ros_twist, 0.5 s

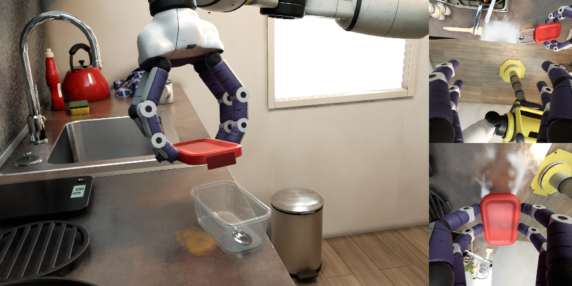R 722 185 128, -14 25 -96, -88 -47 0, 91, tips 29 -58 234, 29 58 234, -29 58 234, -29 -58 234. L 507 445 476, 0 0 -100, 30 -95 0, 202, tips 29 117 235, 29 -117 234, -29 -117 234, -29 117 234. Camera 632 952 384, 7 -95 -31, -100 -6 -5

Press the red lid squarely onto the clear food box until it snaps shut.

right_twist: {linear: {x: -0.034, y: 0.048, z: -0.008}, angular: {x: 0.11, y: 0.06, z: -0.01}}
right_gripper: {position: 0.076}
right_thumb: {thumb_x: 0.000, thumb_y: 0.000, thumb_z: 0.000}
right_index: {index_x: 0.000, index_y: 0.000, index_z: 0.000}
right_middle: {middle_x: 0.000, middle_y: 0.000, middle_z: 0.000}
right_ring: {ring_x: 0.000, ring_y: 0.000, ring_z: 0.000}
left_twist: {linear: {x: 0.000, y: 0.000, z: 0.000}, angular: {x: 0.00, y: 0.00, z: 0.00}}
left_gripper: {position: 0.202}
left_thumb: {thumb_x: 0.000, thumb_y: 0.000, thumb_z: 0.000}
left_index: {index_x: 0.000, index_y: 0.000, index_z: 0.000}
left_middle: {middle_x: 0.000, middle_y: 0.000, middle_z: 0.000}
left_ring: {ring_x: 0.000, ring_y: 0.000, ring_z: 0.000}
